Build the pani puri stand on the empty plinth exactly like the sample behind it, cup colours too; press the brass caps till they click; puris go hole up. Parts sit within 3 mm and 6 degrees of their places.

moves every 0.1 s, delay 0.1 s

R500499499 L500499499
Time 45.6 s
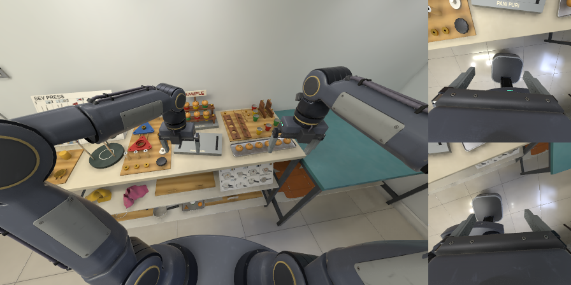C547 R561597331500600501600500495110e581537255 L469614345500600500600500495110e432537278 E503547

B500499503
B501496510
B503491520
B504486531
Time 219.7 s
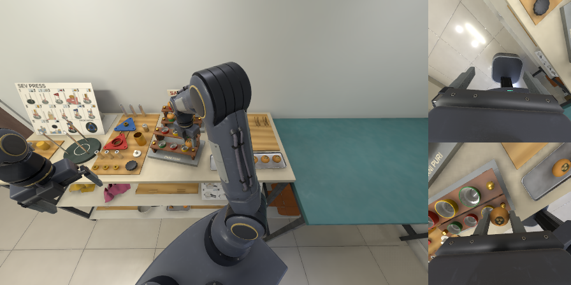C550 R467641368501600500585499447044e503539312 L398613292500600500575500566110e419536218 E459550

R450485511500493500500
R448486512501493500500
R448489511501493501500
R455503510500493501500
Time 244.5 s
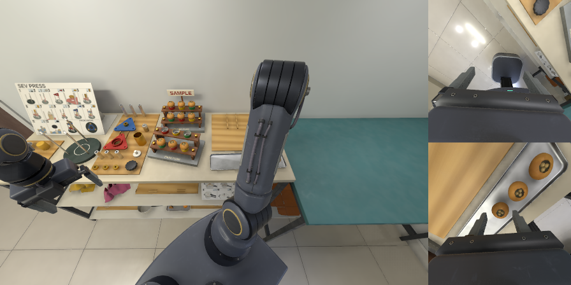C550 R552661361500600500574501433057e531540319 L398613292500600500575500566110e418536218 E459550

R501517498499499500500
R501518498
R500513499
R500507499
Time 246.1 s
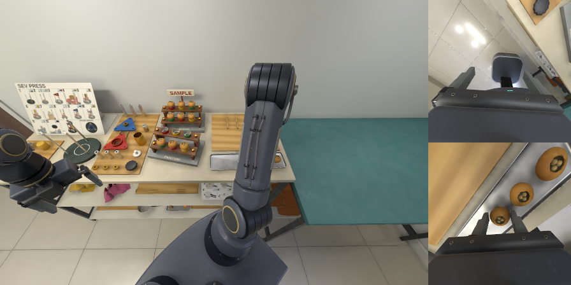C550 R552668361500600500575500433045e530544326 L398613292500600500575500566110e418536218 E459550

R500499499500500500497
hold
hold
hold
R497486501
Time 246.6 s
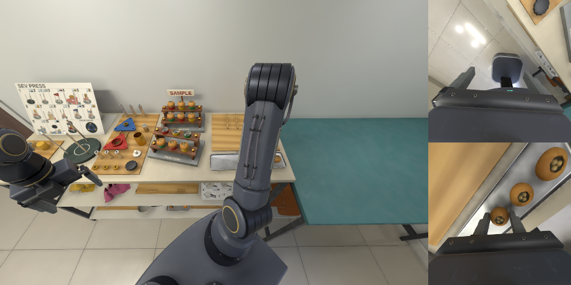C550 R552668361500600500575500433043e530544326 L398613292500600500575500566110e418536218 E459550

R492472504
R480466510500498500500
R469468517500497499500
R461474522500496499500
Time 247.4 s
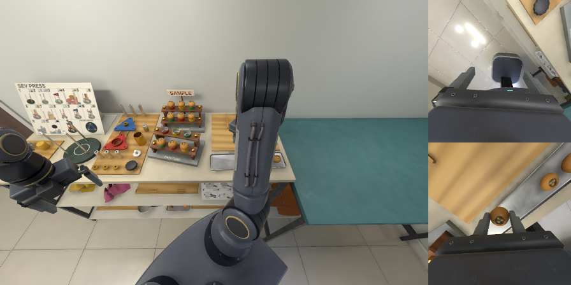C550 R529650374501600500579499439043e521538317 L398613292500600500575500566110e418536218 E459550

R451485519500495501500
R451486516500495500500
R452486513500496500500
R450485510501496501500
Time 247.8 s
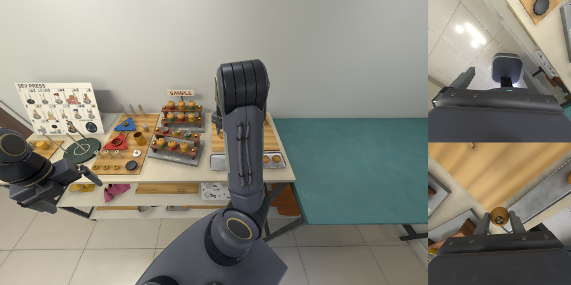C550 R508643383501600499583499444043e512540319 L398613292500600500575500566110e419536218 E459550

R449485507501496501500
R448486505500496500500
R449486504500496500500
R448485504500495500500
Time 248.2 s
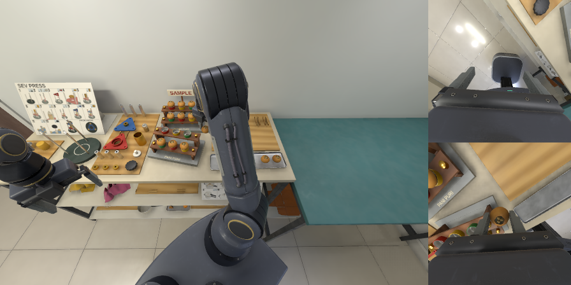C550 R486637387500600500586499449043e502543319 L398613292500600500575500566110e419536218 E459550

R449485504500495501500
R449486504500496501500
R449486504500496500500
R448487504500496500500
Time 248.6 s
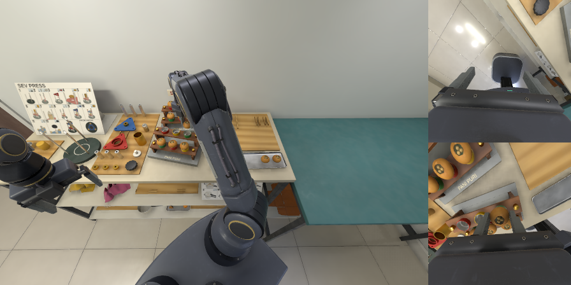C550 R464631389500600499589500455043e492547320 L398613292500600500575500566110e419536218 E459550

R449490504500496501500
R453499503501496501500
R460508503501496500500
R475515501
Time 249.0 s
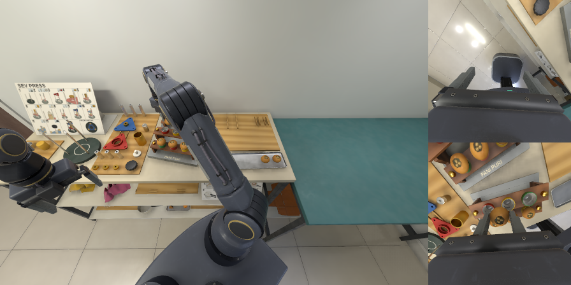C550 R441628391500600500592500461043e480556324 L398613292500600500575500566110e419536218 E459550

R490516501
R499510500500500501500
hold
R501499499
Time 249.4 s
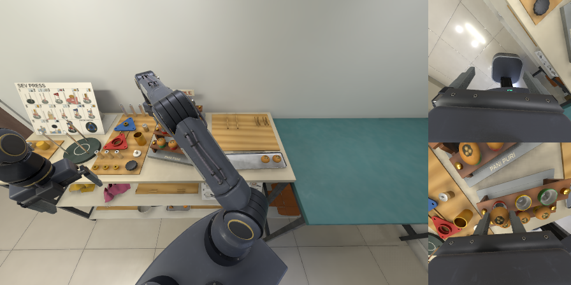C550 R434634391501600500593499463043e476562326 L398613291500600500575500566110e419536218 E459550

hold
hold
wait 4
R502507500
R502515501
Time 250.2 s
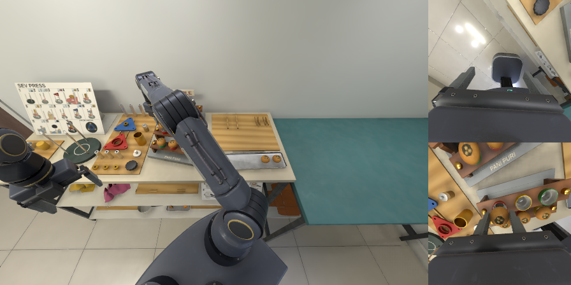C550 R434634391500600500593500463043e476562326 L398613292500600500575500566110e419536218 E459550

R501516501e494506501
R501511499500500500508e494504499
R501506498e497503500
hold
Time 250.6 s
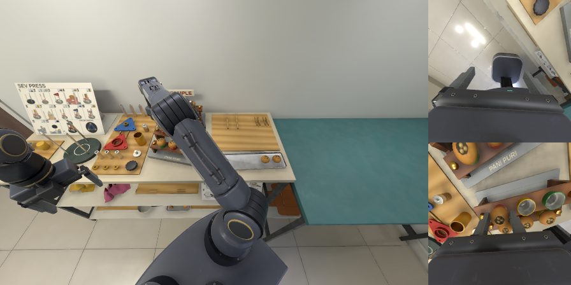C550 R434640392500600500593500463043e474564327 L398613292500600500575500566110e419536218 E459550

hold
hold
hold
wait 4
R502485499
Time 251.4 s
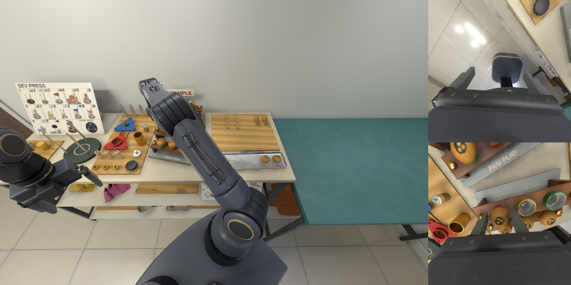C550 R434641392500600500593500463051e474564327 L398613292500600500575500566110e419536218 E459550

R505472499
R521471498501501500500
R540481497500502500500
R551493495
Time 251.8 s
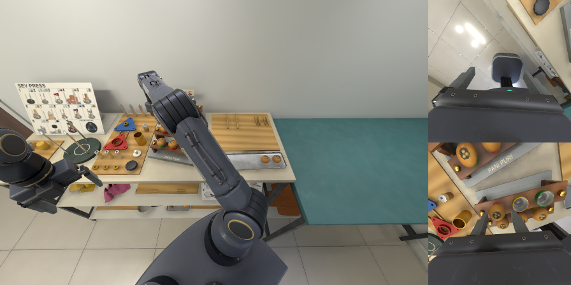C550 R438632391500600500593500462051e478559325 L399613291500600500575500566110e419536218 E459550

R554503495500501500500
R553508495500502500500
R553509495500502500500
R554509495500502500500
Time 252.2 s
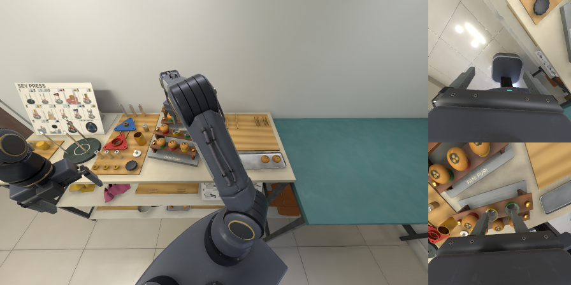C550 R460632390500600500592500460051e490549321 L398613292500600500575500566110e419536218 E459550

R554509495500502500500
R553509496500502499500
R553509495500502499503
R553509494500502500500
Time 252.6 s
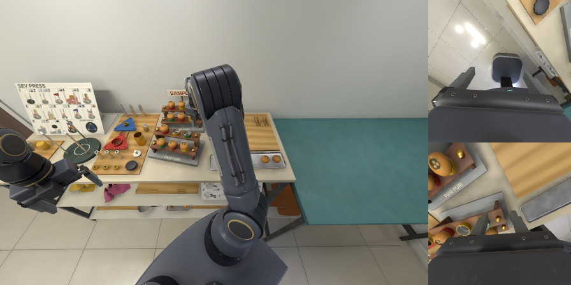C550 R484637388500600500590500457051e502543320 L398613292500600500575500566110e419536218 E459550

R552509492500502500500e521495498
R552510490500502500500e520495497
R551509488500502500500
R552509485500502499500
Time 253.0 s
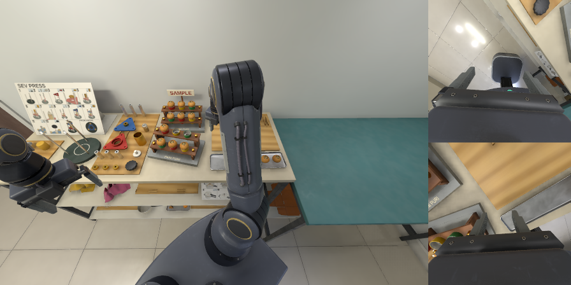C550 R507641385499600500589501455054e512540319 L398613292500600500575500566110e419536218 E459550

R550509483500502499500
R551510481500502500500
R550510480500502500500
R548509479500502500500
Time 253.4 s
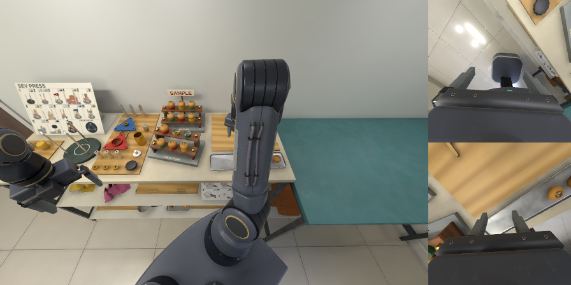C550 R529646378500600500588500452054e523539317 L398613292500600500575500566110e419536218 E459550

R549509478500502500500
R549510478500502500500
R548511479500502499500
R544514481500502499500
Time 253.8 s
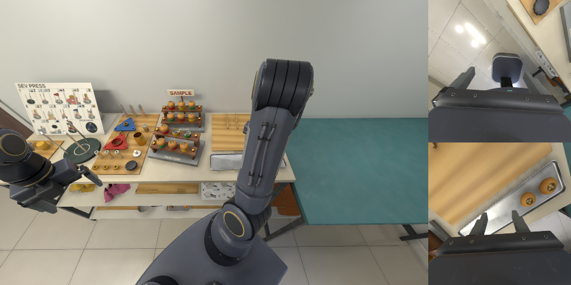C550 R551651370499600500586501449054e532538316 L398613292500600500575500566110e418536218 E459550

R538517482
R526518488500501500500
R514516493
R505509497
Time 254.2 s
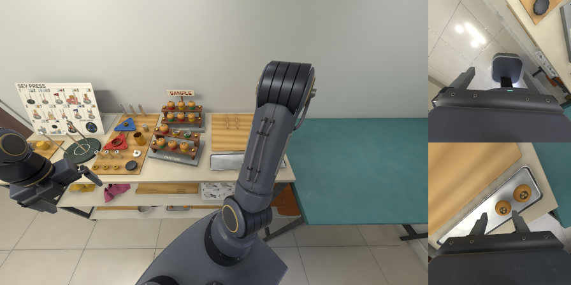C550 R566658363500600500585500447054e535541321 L398613292500600500575500566110e418536218 E459550

R501502498
hold
hold
R500499499
